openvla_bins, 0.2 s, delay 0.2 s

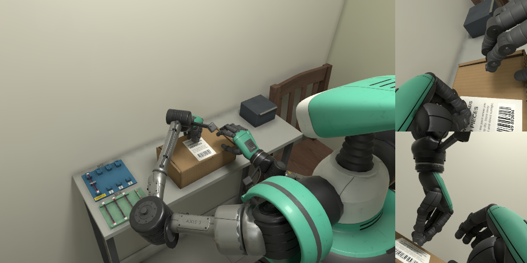R 88 30 1167, -63 -7 78, -29 -90 -32, 33, tips 15 23 124, 21 71 126, 4 71 125, -12 70 122, -27 72 109. L -8 31 1199, 0 71 70, -33 66 -67, 0, tips 15 -45 123, 21 -53 126, 5 -49 125, -13 -51 122, -27 -53 109. Base. Camera 1731, 2 -76 -65

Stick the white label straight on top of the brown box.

148 109 144 126 113 107 134 128 125 128 128 130 128 128 130 128 128 130 128 128 130 128 129 136 132 128 128 128 0 128 128 128 128 128 128 128 128 128 128 128 128 128 128 128 128 128 128
